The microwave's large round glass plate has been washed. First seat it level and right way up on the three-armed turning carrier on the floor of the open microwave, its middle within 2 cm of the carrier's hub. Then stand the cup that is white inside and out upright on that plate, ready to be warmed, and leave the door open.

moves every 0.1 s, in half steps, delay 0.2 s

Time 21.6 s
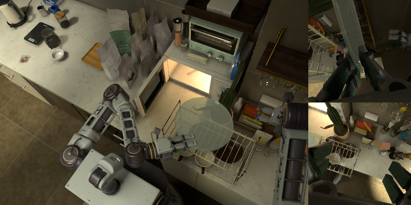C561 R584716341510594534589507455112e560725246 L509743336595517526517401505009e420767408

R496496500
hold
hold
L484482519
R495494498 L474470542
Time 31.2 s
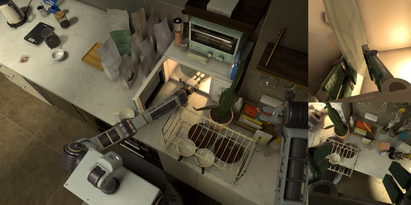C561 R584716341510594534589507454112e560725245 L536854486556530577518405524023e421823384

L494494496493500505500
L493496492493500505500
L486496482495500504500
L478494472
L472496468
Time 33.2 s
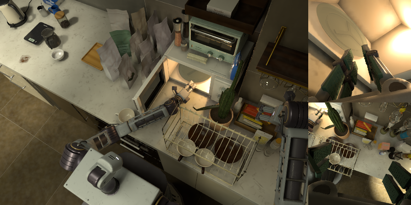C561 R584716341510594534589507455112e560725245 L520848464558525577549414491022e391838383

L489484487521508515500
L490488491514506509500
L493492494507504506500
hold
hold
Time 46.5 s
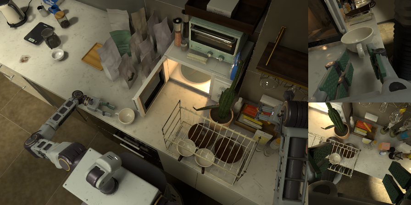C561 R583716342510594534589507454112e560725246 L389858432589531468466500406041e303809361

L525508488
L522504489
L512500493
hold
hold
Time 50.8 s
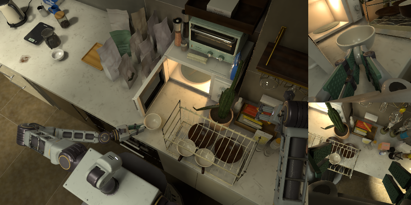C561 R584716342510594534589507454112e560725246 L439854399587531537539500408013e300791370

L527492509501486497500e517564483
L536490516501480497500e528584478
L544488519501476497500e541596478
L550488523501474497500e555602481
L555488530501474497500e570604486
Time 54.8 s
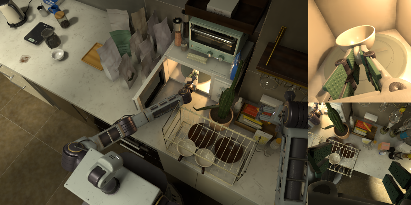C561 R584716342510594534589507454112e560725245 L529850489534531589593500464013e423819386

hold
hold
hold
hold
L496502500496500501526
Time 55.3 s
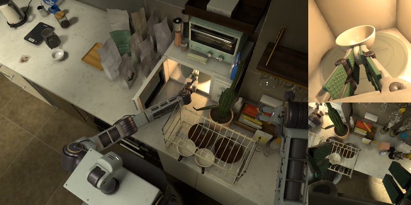C561 R584716341510594534589507454112e560725245 L529851489534529589593500464013e423819386

hold
hold
hold
hold
hold
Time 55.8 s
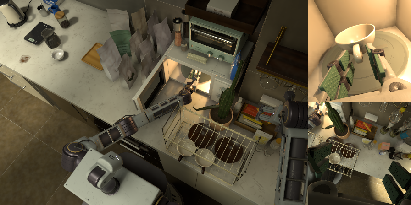C561 R584716342510594534589507454112e560725245 L529852489534531589593501464040e424818386

L495496498
hold
L493494492
L482490475499502498500
L472486461499506498500
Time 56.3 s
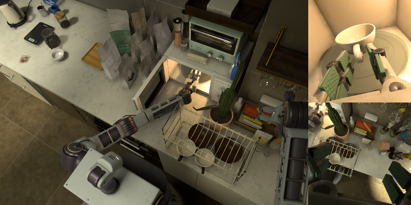C561 R584716341510594534589507454112e560725245 L529852488534531589593501464040e423819386

L464484456502508499500
L459482456502508499500
L458480452500508500500
L454476447500510500500
L451474442502512499500
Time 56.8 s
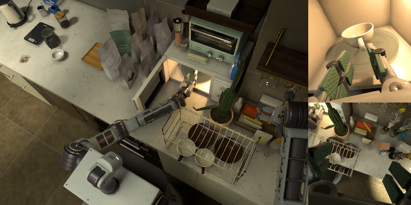C561 R584716341510594534589507455112e560725245 L520848477540531586591500458040e405833384

L448470439502512499500e425532489
L445468436500512500500e427526488
L453472445500510500500
L466478462500508500500
L481488479
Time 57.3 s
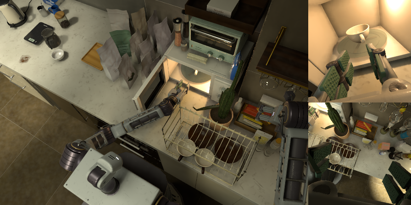C561 R584716341510594534589507455112e560725245 L507841460550531581585500448040e384840382

L493494494
hold
hold
hold
hold
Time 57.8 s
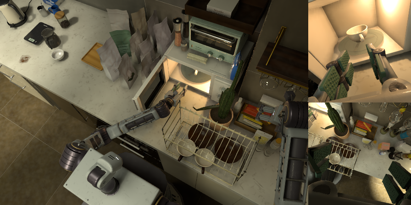C561 R584716342510594534589507454112e560725245 L505840458551531580584500446040e381841382

L496496500
L494496500
hold
hold
hold
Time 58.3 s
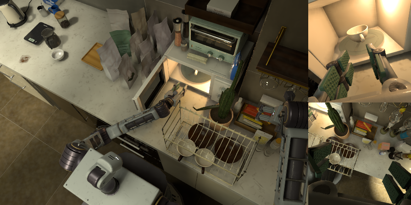C561 R584716341510594534589507454112e560725245 L504840458551531580584500446040e380841382

hold
hold
hold
hold
hold
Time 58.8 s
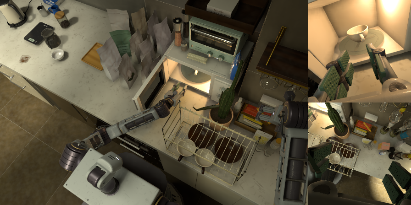C561 R584716341510594534589507454112e560725245 L504840458551531580584500446040e380841382

hold
hold
hold
hold
hold
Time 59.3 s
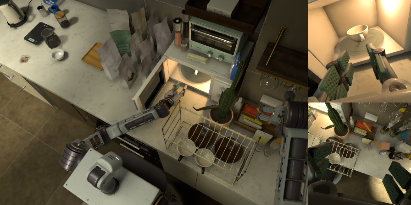C561 R584716341510594534589507454112e560725245 L504840458551531580584500446040e380841382

done
